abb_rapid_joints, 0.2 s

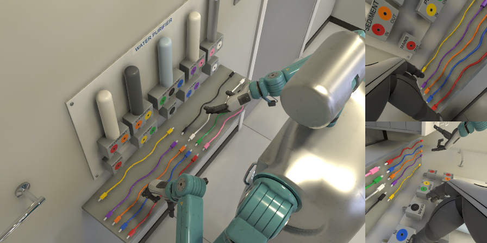R joints 28 66 -68 125 -10 -22 1, 410 -189 1093, 81 -4 -58, 8 100 5, 96, tips 15 -12 123, 21 106 124, 4 106 125. L joints 8 39 -44 125 -5 -87 47, 356 233 1017, 0 26 -97, -100 0 0, 72, tips 15 12 123, 15 -105 124, 6 -44 74. Torso joints 531. Base. Camera -54 637 2273, 35 -46 -81, -79 -61 0
T_ROB_R: MoveAbsJ [27.6,65.8,-67.5,125.3,-9.6,-22.1,1.3], vmax, fine, tool0;
T_ROB_R: g_MoveTo 96.0;
T_ROB_R: Set_thumb [15.1,-12.0,123.1];
T_ROB_R: Set_index [21.2,105.7,124.2];
T_ROB_R: Set_middle [4.0,106.3,125.3];
T_ROB_L: MoveAbsJ [8.0,39.0,-44.2,124.9,-5.0,-86.7,47.4], vmax, fine, tool0;
T_ROB_L: g_MoveTo 71.9;
T_ROB_L: Set_thumb [15.2,12.3,123.0];
T_ROB_L: Set_index [15.3,-105.4,123.7];
T_ROB_L: Set_middle [5.8,-43.8,74.5];
Set_torso [531.2];
Set_base [0.0,0.0,0.0];

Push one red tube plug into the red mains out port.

T_ROB_R: MoveAbsJ [23.5,58.7,-63.2,125.1,-9.2,-39.1,13.6], vmax, fine, tool0;
T_ROB_R: Set_thumb [15.0,-12.0,123.1];
T_ROB_R: Set_index [21.2,105.6,124.3];
T_ROB_L: MoveAbsJ [8.0,39.0,-44.2,124.8,-5.0,-86.6,47.4], vmax, fine, tool0;
T_ROB_L: g_MoveTo 71.7;
T_ROB_L: Set_thumb [15.2,12.0,123.1];
T_ROB_L: Set_index [15.6,-105.7,124.2];
T_ROB_L: Set_middle [5.8,-43.8,74.3];
